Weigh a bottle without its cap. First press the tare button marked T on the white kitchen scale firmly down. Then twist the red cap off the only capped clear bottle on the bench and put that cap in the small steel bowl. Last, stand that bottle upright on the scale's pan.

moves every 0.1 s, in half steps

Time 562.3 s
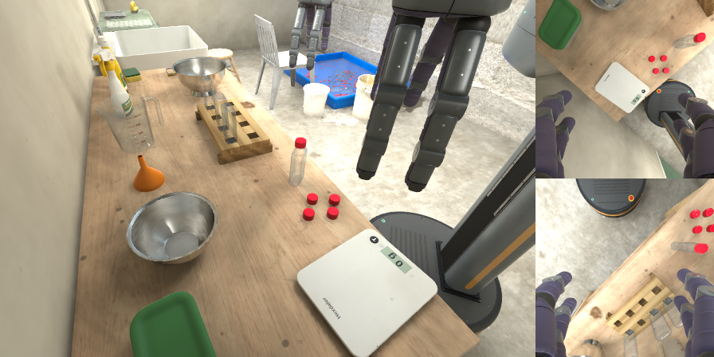C542 R527559441500600500466500406151t522413676i522587676m478587676r478413676e604508516 L536542319500600500534500594151t522588676i522412676m478412676r478588676e636467285

Rt500501500i500499500m500499500r500501500 Lt500499500i500501500m500501500r500499500
Rt500509500i500491500m500491500r500509500 L503512503t500491500i500509500m500509500r500491500
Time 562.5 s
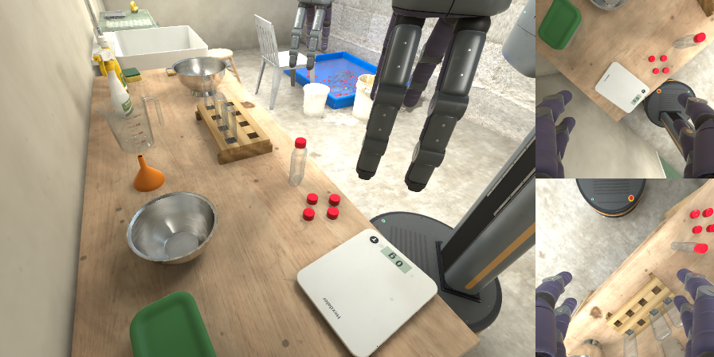C542 R527559441500600500466500406151t522413676i522587676m478587676r478413676e604508516 L536542319500600500534500594151t522587676i522413676m478413676r478587676e636467285

Rt500512500i500488500m500488500r500512500 L508530509500504503500t500488500i500512500m500512500r500488500
Rt500511500i500489500m500489500r500511500 L516558516502514510500t500489500i500511500m500511500r500489500
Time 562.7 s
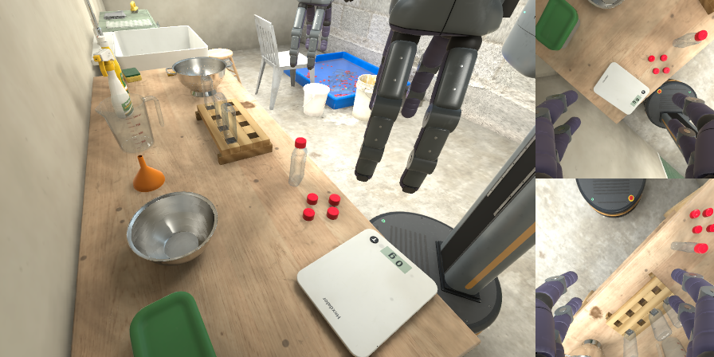C542 R527559441500600500466500406134t522423676i522577676m478577676r478423676e604508515 L537547320498600500536501593135t522577676i522423676m478423676r478577676e637468285

Rt500507499i500490499m500490499r500510499 L523586522505526519500t500493500i500511500m500511500r500489500
Rt500505500i500489500m500489500r500511500 L529604527504536527500t500495500i500511500m500511500r500489500
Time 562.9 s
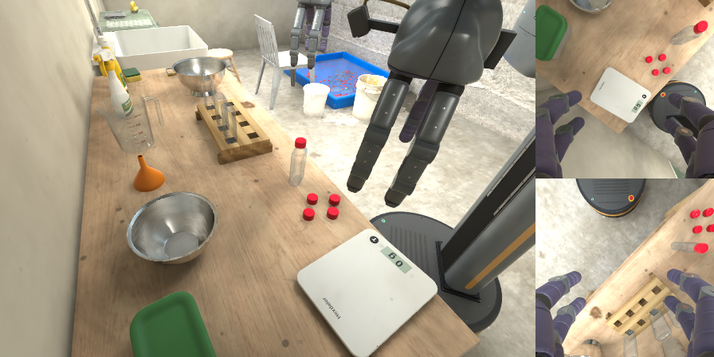C542 R527559441500600500466500406126t522427676i522572676m478572676r478428676e604508515 L539555322492600502544502590127t522573676i522427676m478427676r478573676e641469284

Rt500505500i500489500m500489500r500511500 L531612529504540529500t500495500i500511500m500511500r500489500
Rt500507500i500488500m500488500r500512500 L530616530506542531500t500494500i500504500m500504500r500496500
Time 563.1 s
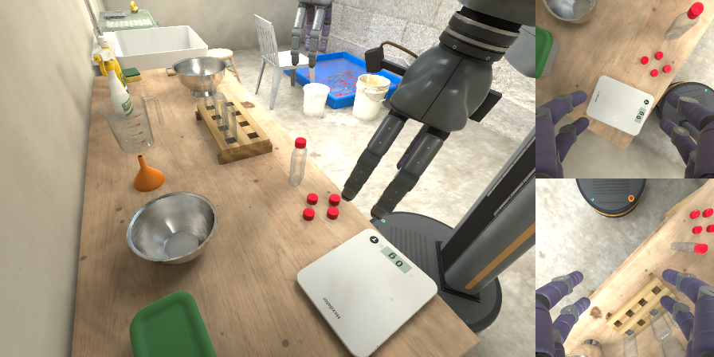C542 R527559441500600500466500406113t522431676i522563676m478563676r478437676e604508515 L542571326479598506560507580114t522569676i522436676m478436676r478564676e647470284

Rt500508500i500489500m500489500r500511500 L528618529507542532500t500493500i500504500m500504500r500496500
Rt500508500i500489500m500489500r500511500 L526616525507536526500t500492500i500504500m500504500r500496500
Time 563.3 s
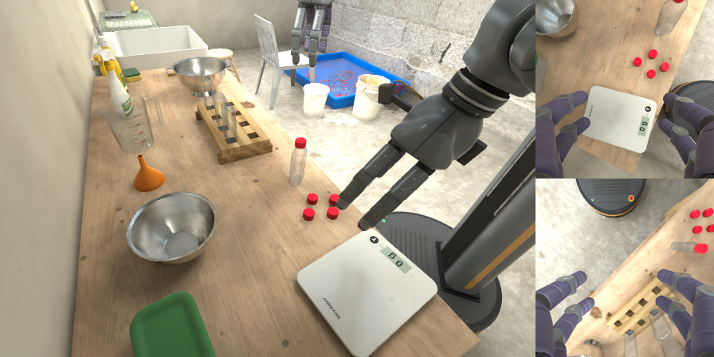C542 R527559441500600500466500406100t522436676i522556676m478556676r478444676e604508515 L545584329470595513570513570108t522564676i522437676m478437676r478563676e650472283

Rt500508500i500488500m500488500r500512500 L523612519505528519500t500501500i500506500m500506500r500494500
Rt500509500i500488500m500488500r500512500 L515592513503518513500t500492501i500519500m500519500r500481500
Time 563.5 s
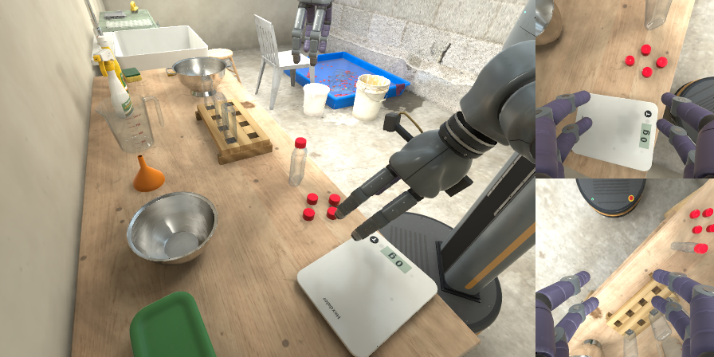C542 R527559441500600500466500406088t522442676i522549676m478549676r478451676e604508516 L547596332466592517576517563103t522564676i522441676m478441676r478559676e649475282

Rt500509500i500495500m500495500r500505500 L508566506t500497500i500501500m500501500r500499500
Rt500509500i500495500m500495500r500505500 L503538503i500501500m500501500r500499500
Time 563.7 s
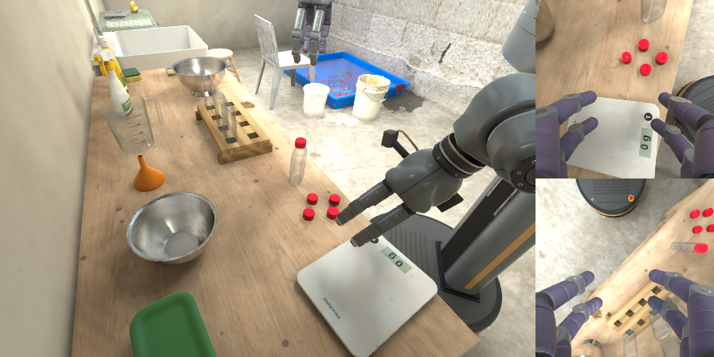C542 R527559441500600500466500406078t522448676i522545676m478545676r478455676e604508516 L548602332465592518577517562093t522559677i522447676m478447676r478553676e646477281

Rt500511500i500496500m500496500r500504500 Lt500501499i500492500m500492500r500508500
Rt500502499i500495499m500495499r500505499
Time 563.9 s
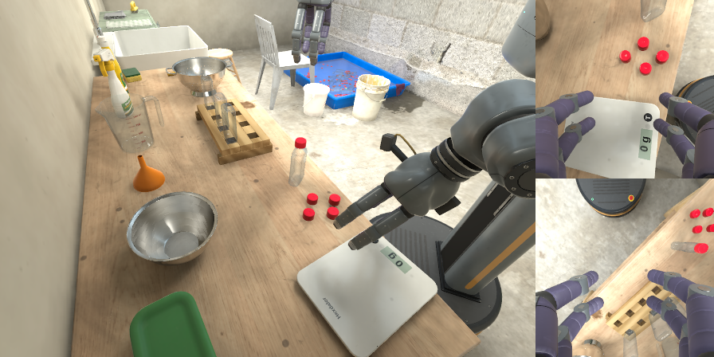C542 R527559441500600500466500406069t522454676i522542676m478542676r478458676e604508515 L548603332465592518576517562097t522559676i522443676m478443676r478557676e644477281

Rt500509499i500482497m500482497r500518497 L501498498
Rt500502500i500498500m500498500r500502500
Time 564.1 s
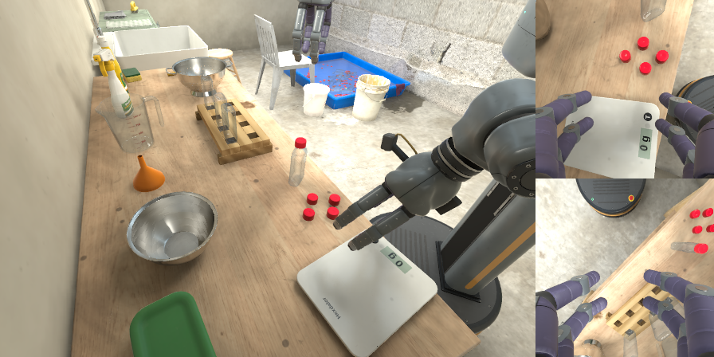C542 R527559441500600500466500406063t522455675i522537675m478537675r478463675e604508515 L548603332465592518576517562099t522559676i522442676m478442676r478558676e645477281

Rt500511499i500490498m500490498r500510498 L493506496
Rt500501500i500508501m500508501r500492501 L485516493
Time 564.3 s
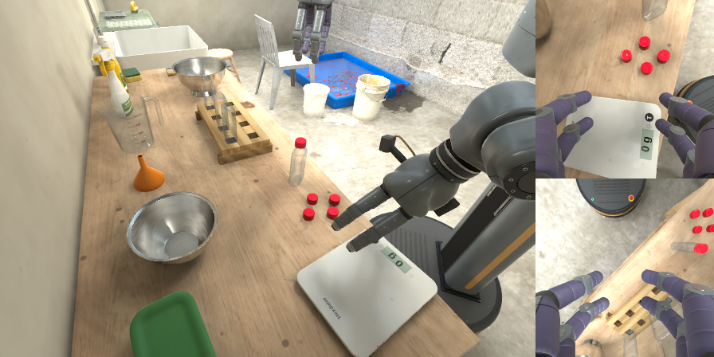C542 R527559441500600500466500406051t522462675i522532674m478532674r478468674e604508515 L547604332465592518576517562099t522560676i522441676m478441676r478559676e644477281

Rt500499501 L482528490500500503500
L483540489
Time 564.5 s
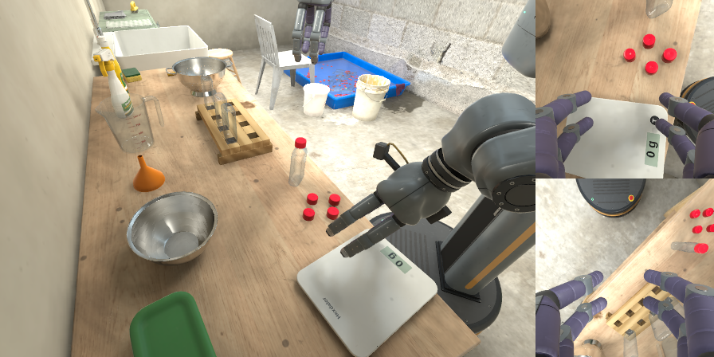C542 R527559441500600500466500406058t522460676i522538675m478538675r478462675e604508516 L545607331464592518576518562099t522560676i522441676m478441676r478559676e641479280

L489538491
L497528497
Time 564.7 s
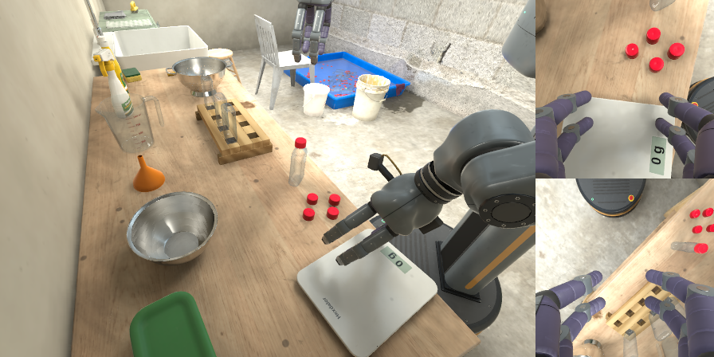C542 R527559441500600500466500406063t522458676i522540676m478540676r478460676e604508516 L543612329464591518576518562099t522560676i522441676m478441676r478559676e638482279

L500520500
L502516501
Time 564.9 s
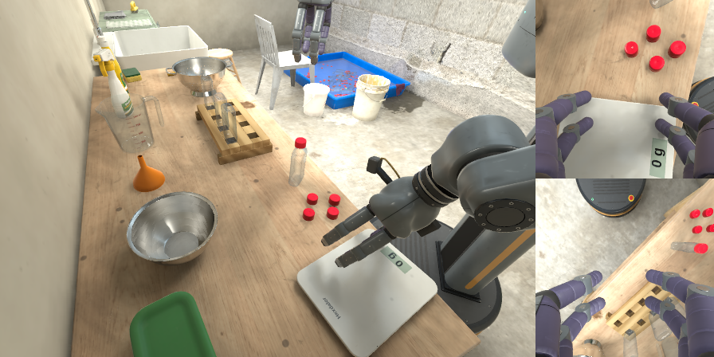C542 R527559441500600500466500406063t522458676i522540676m478540676r478460676e604508515 L544613330464592518576518562099t522560676i522441676m478441676r478558676e637482279

L500516500r500502500
hold
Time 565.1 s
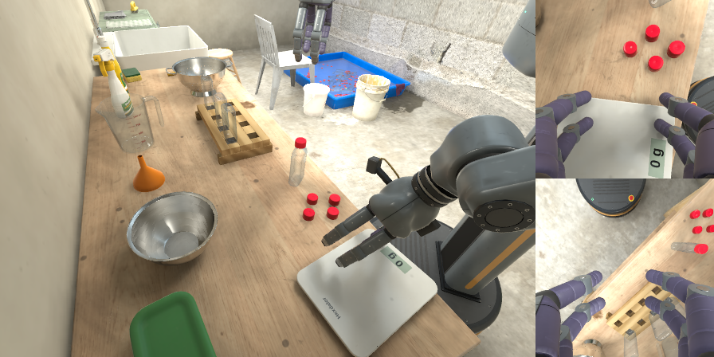C542 R527559441500600500466500406063t522458676i522540676m478540676r478459676e604508515 L544613330465592518576517562099t522559676i522441676m478441676r478556675e636483279

Lr500505501
hold
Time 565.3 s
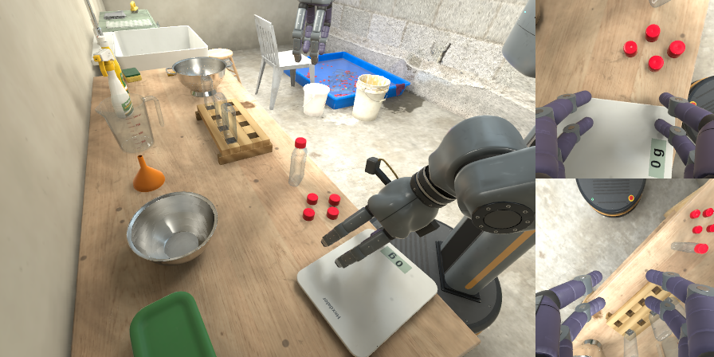C542 R527559441500600500466500406063t522458676i522541676m478541676r478459676e604508516 L544614330465592519577516562099t522559676i522441676m478441676r478557675e636483279

Lt500499500r500500502
R499508492497496500500 L500500497t500490500i500508499m500508499r500490501
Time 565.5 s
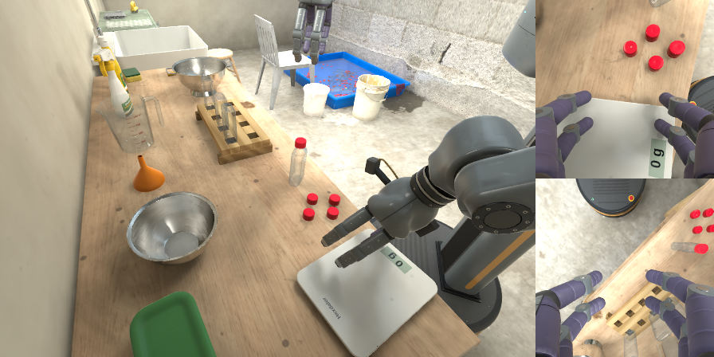C542 R527559441500600500467500406063t522458676i522541676m478541676r478459676e604508516 L544613330466592519577516562098t522559676i522441676m478441676r478556675e636483279

R501522477495490503500 L500482497t500487500i500511499m500511499r500487501e520494501
R504534467485476508500 L497448500497500503500i500512500m500512500r500488500
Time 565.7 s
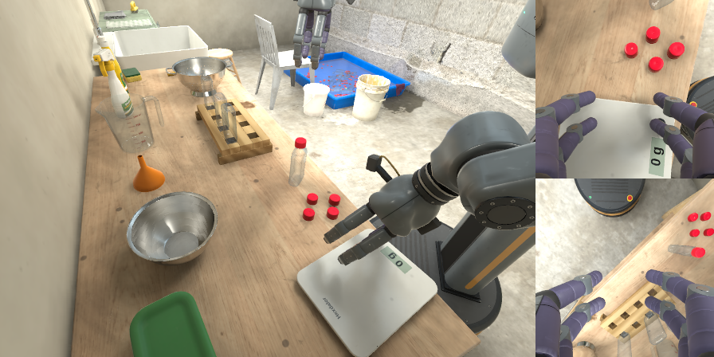C542 R527562438499600498470498405063t522458676i522541676m478541676r478459676e604510516 L544612330465592518576517562084t522551676i522448676m478448676r478550676e638483279

R507540461473456517500 L497414503496504502500t500489500i500512500m500512500r500495500
R509544461465444526500 L493394518490516499500t500496500i500505500m500505500r500495500
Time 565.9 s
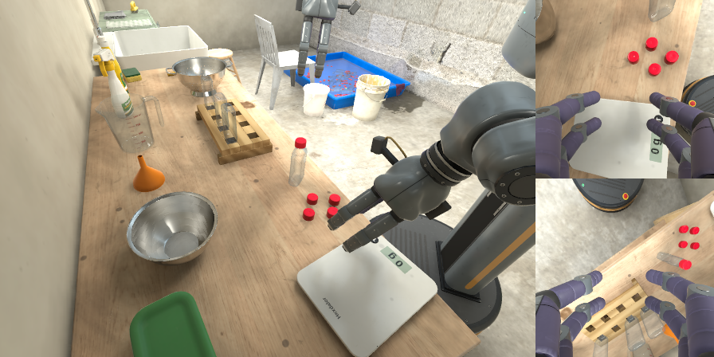C542 R528568432493599484492484402063t522458676i522541676m478541676r478459676e607515519 L543600330465592517578519559068t522543676i522456676m478456676r478544676e643479280

R509546461463438532500 L486388535481534495500t500495500i500505500m500505500r500495500
R506550458464438537500e548562548 L473402553478546489500i500504500m500504500r500496500
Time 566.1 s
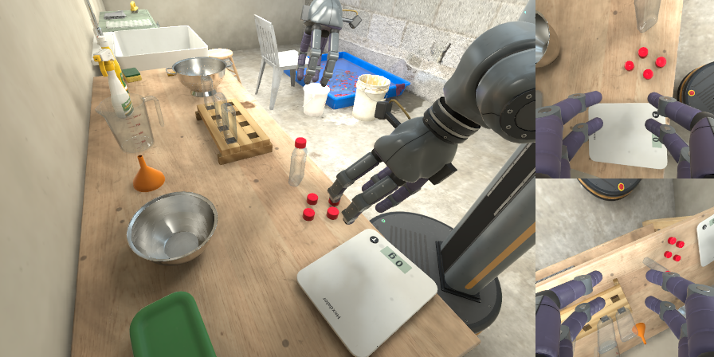C542 R529572427486594468518471406063t522458676i522541676m478541676r478459676e611522524 L541588335470594514587521545064t522541676i522458676m478458676r478541676e645477281

R503554456467440543500 L459420570478550486500t500491498i500513498m500513498r500489498
R502550460471448544500 L454444576479548488500t500497500i500505500m500505500r500495500
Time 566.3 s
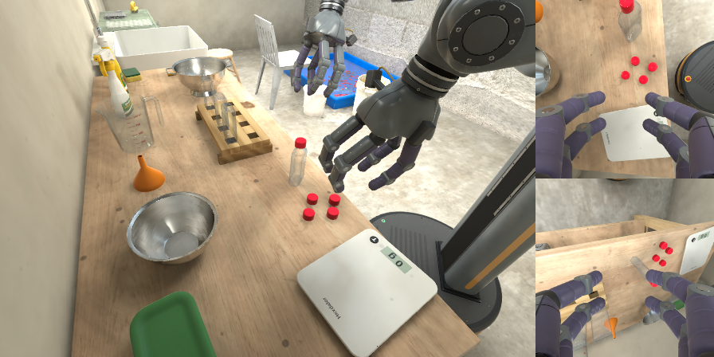C542 R529577423482589457537466414063t522458676i522541676m478541676r478459676e616528528 L538581341475596512593520531057t522538675i522462675m478462675r478538675e638480280

R503544469475456542500 L459470577485540490500t500501501i500498501m500498501r500501501
R505538473478462539500 L463484576488536490500i500495501m500495501r500505501
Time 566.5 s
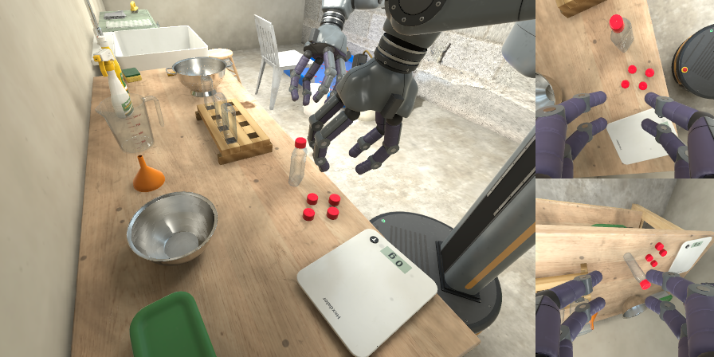C542 R529582418476579443561467428063t522458676i522541676m478541676r478459676e621535531 L533577351482598509598517511057t522538676i522462676m478462676r478537676e627487279

R503536474481468539500 L465490573488536490500t500502500
R501536477482472540500 L466498568489534491500
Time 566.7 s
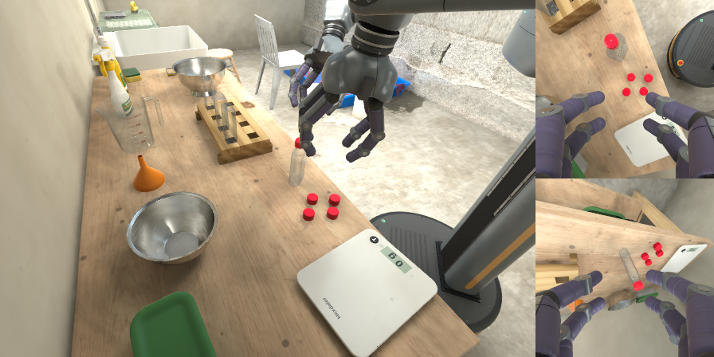C542 R529586415472571435573472438063t522458676i522541676m478541676r478459676e625540532 L529576359487599507599513496059t522539676i522461676m478461676r478539676e615496280

R501538477483472538500e529532509 L466502565491532492500
R500540479485474540500e522524505 L466504565491530492500
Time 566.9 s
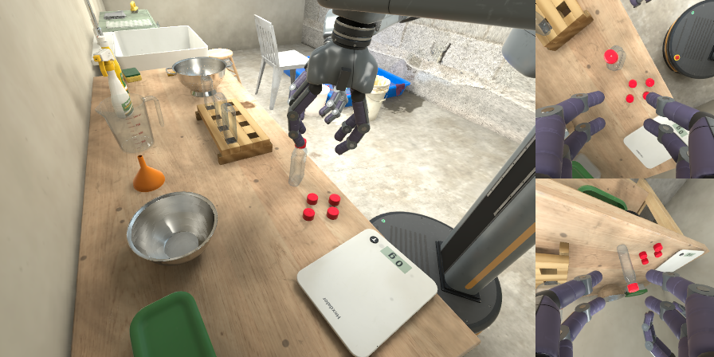C542 R529590412470562428583480448063t522458676i522541676m478541676r478459676e628543533 L525577366492600505598509484060t522540676i522461676m478461676r478540676e605507284

R498544477487478541500e520530498 L466504568492528491500e414576553
R499550476487478541500 L466506568492528491500e416550560
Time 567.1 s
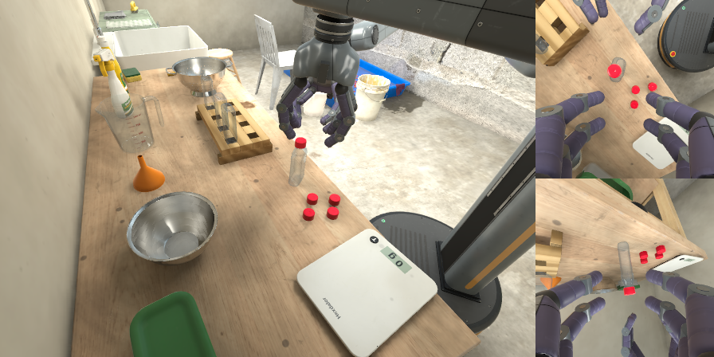C542 R529595409467554422590492456063t522458676i522541676m478541676r478459676e630547533 L522577373496600503596504473060t522540676i522461676m478461676r478540676e596516289

R495548478490484531500 L471508559494522495500
R494544482494494516500 L480518543497512497500
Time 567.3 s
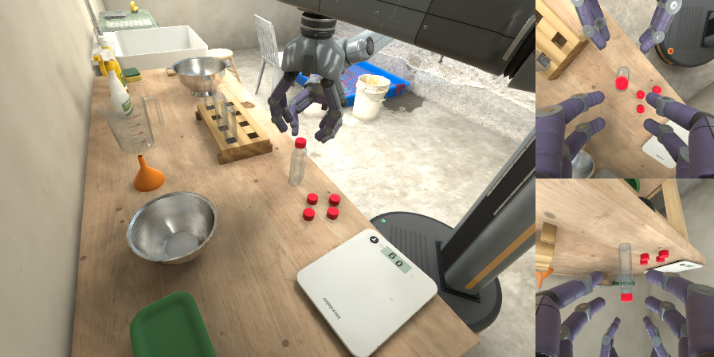C542 R528600406466548419592499461063t522458676i522541676m478541676r478459676e631551531 L519579379499600501594502466060t522540676i522461676m478461676r478540676e588520296

R497530487 L489516522
hold
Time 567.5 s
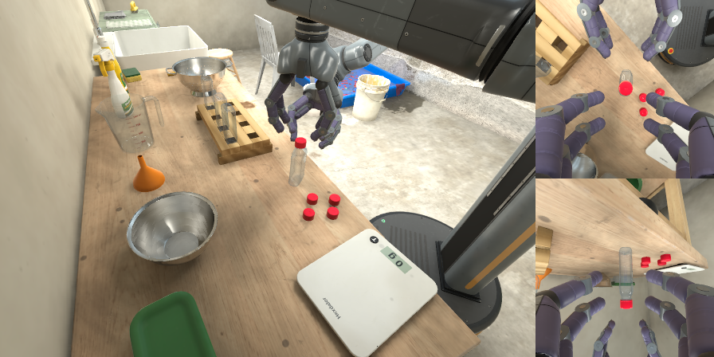C542 R527603405466547419592500461063t522458676i522541676m478541676r478459676e631553529 L518580381499600501594501465060t522540676i522461676m478461676r478540676e585522299

R501500498
hold
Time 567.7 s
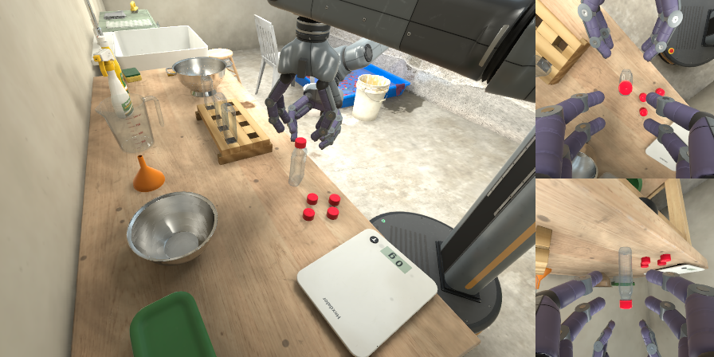C542 R528603405465547419592500461063t522458676i522541676m478541676r478459676e631553529 L518580381498600501594502465060t522540676i522461676m478461676r478540676e585522298

R500500500t500501499 Lt500499500i500501500m500501500r500499500
R498504493t500506499i500495500m500495500r500505500 L499506502500502500500t500495500i500505500m500505500r500495500
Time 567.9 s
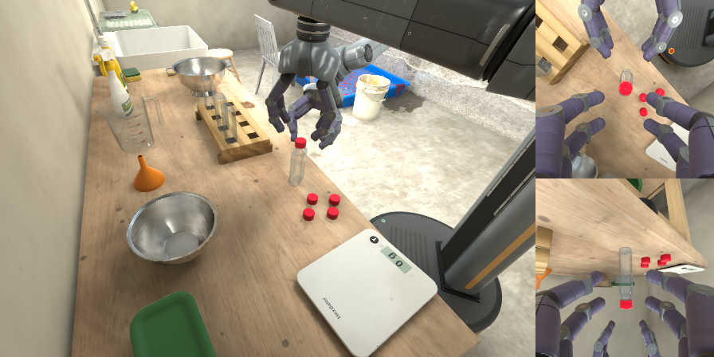C542 R527603405465547419592500461062t522459676i522540676m478541676r478459676e631553529 L518580381498600501594502465059t522539676i522461676m478461676r478539676e585522298

R494510482t500505500 L499516502500506500500
R489518467t500504500 L500528500498510499500t500495500i500505500m500505500r500495500
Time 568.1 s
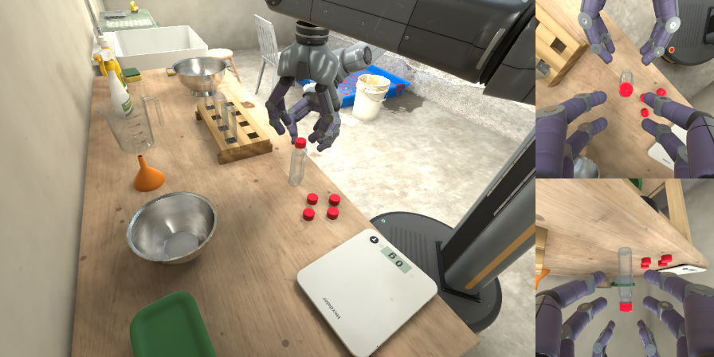C542 R526604403465547419592500461054t522463676i522537676m478537676r478463676e630554528 L518583381498600501593502462051t522535676i522465676m478465676r478536676e585523299

R482526453t500504500i500495500m500495500r500505500 L500538500498514499500t500495500i500505500m500505500r500495500
R480532446t500505500 L500542503500512497500t500499500i500501500m500501500r500499500
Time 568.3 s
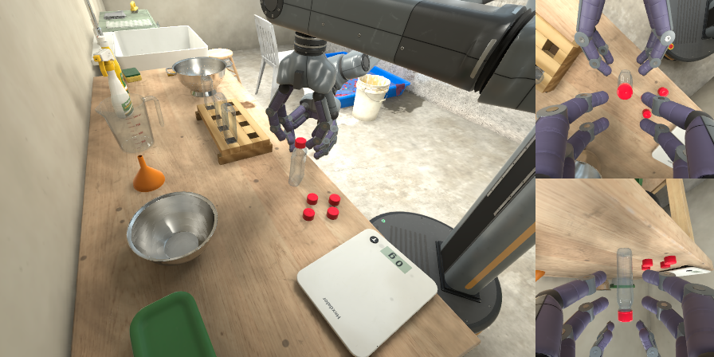C542 R524608397466547419592500461049t522466676i522534676m478534676r478466676e627556523 L518587381499600500590501457046t522532676i522467676m478467676r478533676e585524299

R478532448500500500500i500495500m500495500r500505500 L500538503500508497500t500495499i500508498m500508498r500492498
R482524459t500504500i500496500m500496500r500504500 L500528500t500498500i500502500m500502500r500497500
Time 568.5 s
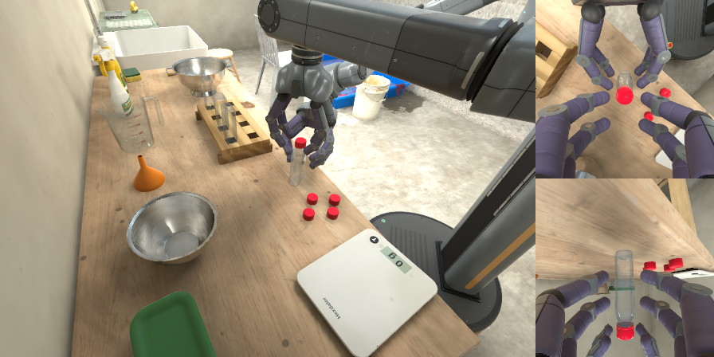C542 R522611391466547418592500462044t522469676i522532676m478532676r478468676e624558517 L517591382501600500589500455041t522530675i522470675m478470675r478530675e584525300

R488516471500500500500t500504500i500496500m500496500r500504500e482502472 L500522500t500494498i500508498m500508498r500492498
R493510484t500504500i500496500m500496500r500504500 L502514501t500500501i500500501m500500501r500500501
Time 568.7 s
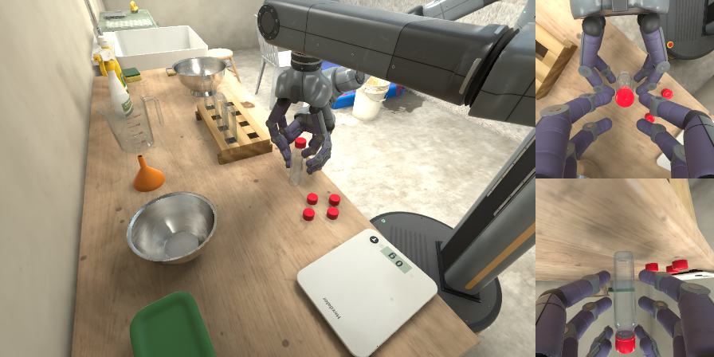C542 R521613388466547418592500462039t522471676i522529676m478529676r478471676e622558514 L517593382500600500589500455036t522528675i522473675m478473675r478527675e584526300

Rt500504500i500496500m500496500r500504500 Lt500501501i500498501m500498501r500502501
R500500500t500504500i500496500m500496500r500504500
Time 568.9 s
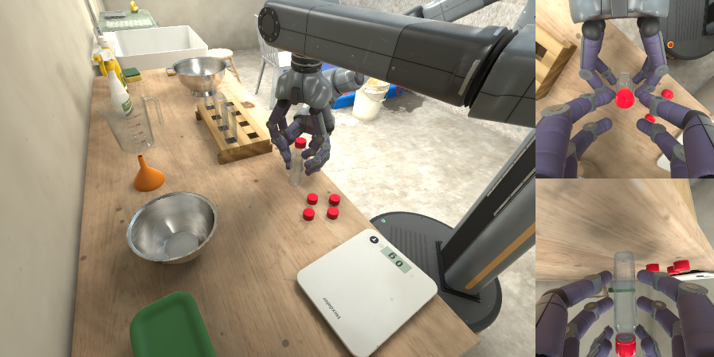C542 R521613388466547418592500462034t522474676i522527676m478527676r478473676e622558513 L518594382500600500589500455039t522530676i522471676m478471676r478529676e584526300

Rt500504500i500496500m500496500r500504500
Rt500504500i500496500m500496500r500504500
Rt500501500i500501500m500496500r500504500
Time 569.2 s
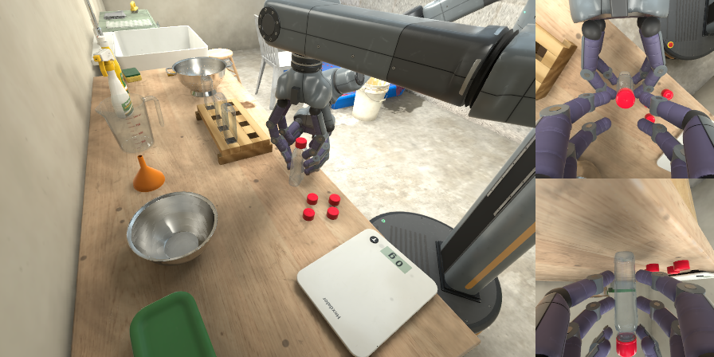C542 R521613388466547418592500462030t522476676i522525676m478524676r478476676e622558513 L518594382500600500589500455040t522530676i522470676m478470676r478530676e584526300

Rt500503499i500495499m500496499r500504499 L500500500
Rt500510496i500485495m500486495r500514495
Rt500516494i500475491m500477491r500523491
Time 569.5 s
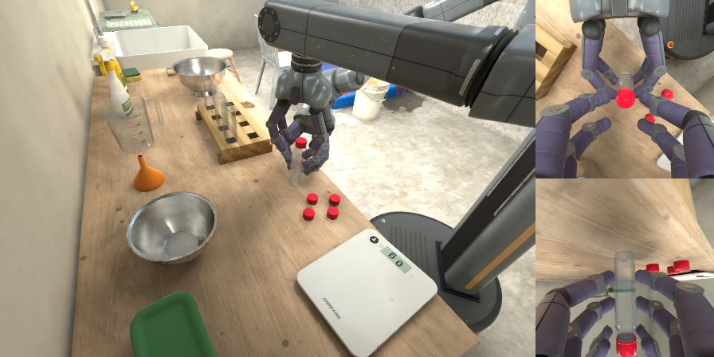C542 R521613388466547418592500462026t522478675i522523675m478523675r478477675e622558513 L517594382500600500589500455040t522530676i522470676m478470676r478530676e584526300

Rt500517493i500475490m500476490r500525490
hold
Rt500516494 Lt500499500i500501500m500501500r500499500
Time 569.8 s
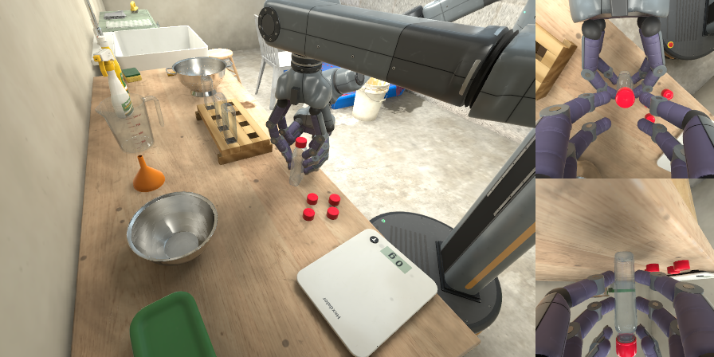C542 R521613388466547418592500462025t522478675i522522675m478522675r478478675e622558513 L518594382500600500589500455040t522530676i522470676m478470676r478530676e584526300

Lt500490500i500509500m500509500r500491500
Lt500488500i500512500m500512500r500488500
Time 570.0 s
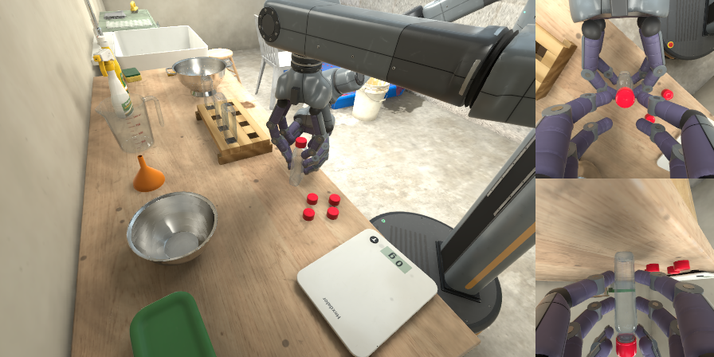C542 R521613388466547418592500462025t522478675i522522675m478522675r478478675e622558513 L518594382500600500589500455030t522524676i522475676m478475676r478525676e584526300

Lt500487500i500512500m500512500r500488500
Lt500499499i500501499m500501499r500499499
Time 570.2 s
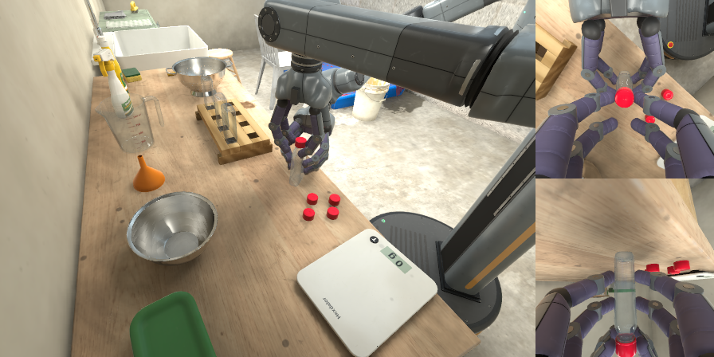C542 R521613388466547418592500462025t522478675i522522675m478522675r478478675e622558513 L518594382500600500589500455024t522521677i522477677m478480676r478519676e584526300

Lt500491495i500514494m500510495r500490495
Lt500483492i500526488m500521490r500479490
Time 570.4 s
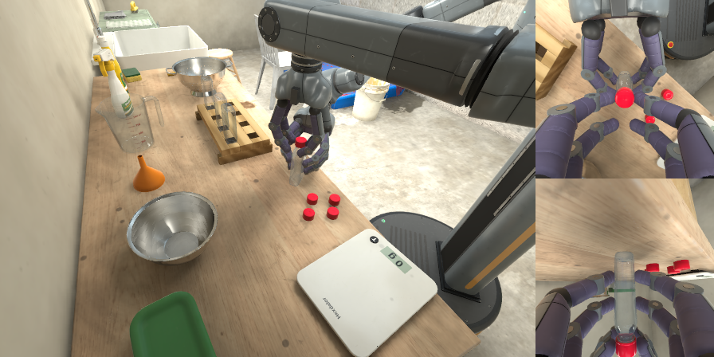C542 R521613388466547418592500462025t522478675i522522675m478522675r478478675e622558513 L518594382500600500589500455024t522521676i522478676m478483674r478517674e584526300

Lt500477490i500532485m500527487r500473487
Lt500478490m500518491r500482491
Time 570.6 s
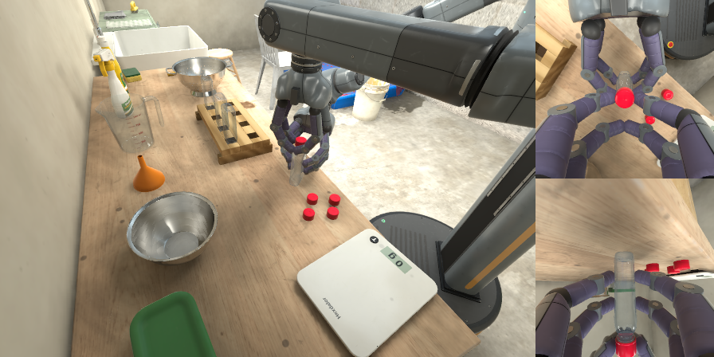C542 R521613388466547418592500462025t522478675i522522675m478522675r478478675e622558513 L518594382500600500589500455022t522520675i522479675m478493670r478507670e584526300

L503498500500492500500t500476490i500533485m500517492r500483492
L504498498500478500500
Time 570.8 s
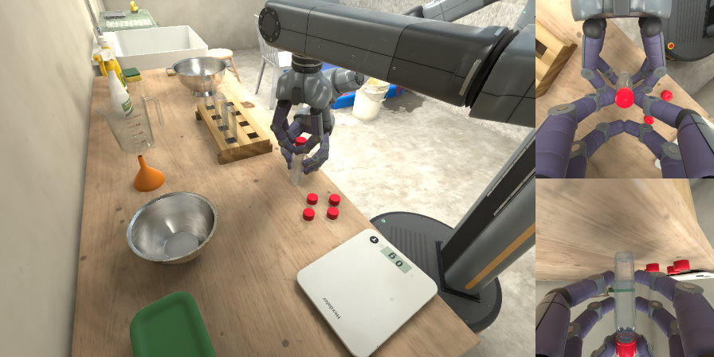C542 R521613388466547418592500462025t522478675i522522675m478522675r478478675e622558513 L518594382500600500591500459021t522519675i522479675m478493670r478507670e585526300

L507498498500462500500
L511498496500444500500
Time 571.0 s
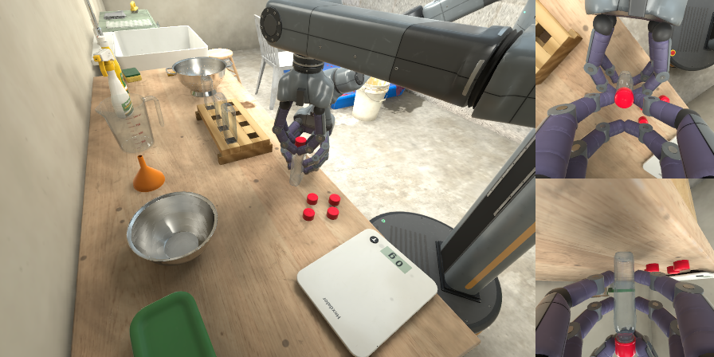C542 R521613388466547418592500462024t522478675i522522674m478522674r478478675e622558513 L519594381500600500597500476021t521519676i522479675m478493671r478507671e585526299

L514498499500428500500
Ri500479492m500479492 L516498500500414500500
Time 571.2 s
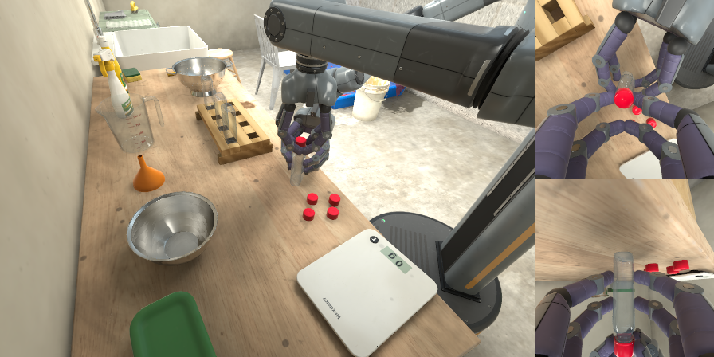C542 R521613388467547418593500462024t522477676i522521674m478521674r478477675e621558513 L520594381500600500600500497021t521518675i522478676m478493671r478507671e586525298

L517498501499406502500
L519500505499406502500
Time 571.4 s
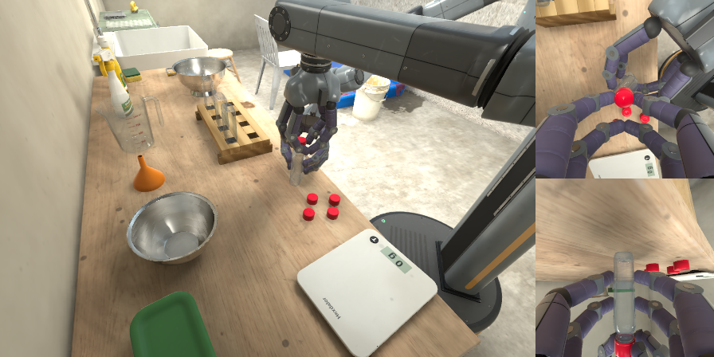C542 R521613388467547418592500462024t522478675i522521674m478521674r478477675e621558513 L522594382500600500592500540021t522519676i522478676m478493671r478507671e587525298

L516500509500406500500
L514498512500406500500
